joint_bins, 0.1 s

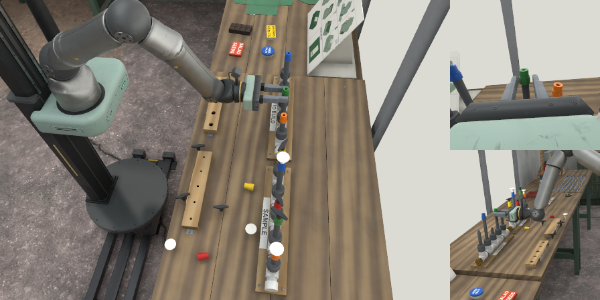R joints 18 52 25 113 -3 -71 -19, 725 22 185, 100 1 0, 1 -100 0, 32. Torso joints 536. Camera 700 -746 959, -13 57 -81, 99 15 -5

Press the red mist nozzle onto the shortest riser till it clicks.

129 126 128 132 128 126 128 74 128
